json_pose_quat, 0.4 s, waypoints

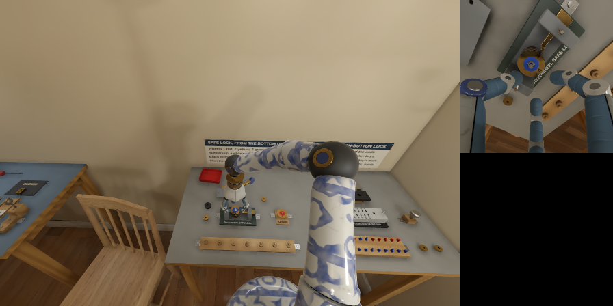R 502 153 102, 0 0 -100, -99 -12 0, 42, tips 0 -29 146, 25 14 146, -25 14 147. Base. Camera 25 154 805, 77 3 -64, 4 -100 0
{"arm": {"position": [0.502, 0.153, 0.102], "rotation": [0.001, -0.747, 0.664, 0.001], "gripper": 0.042, "thumb": [0.000, -0.029, 0.146], "index": [0.025, 0.014, 0.146], "middle": [-0.025, 0.014, 0.147]}, "base": [0.000, 0.000, 0.000]}

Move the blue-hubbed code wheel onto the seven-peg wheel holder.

{"arm": {"position": [0.498, 0.144, 0.097], "rotation": [-0.005, -0.746, 0.666, 0.001], "thumb": [0.000, -0.029, 0.147]}}
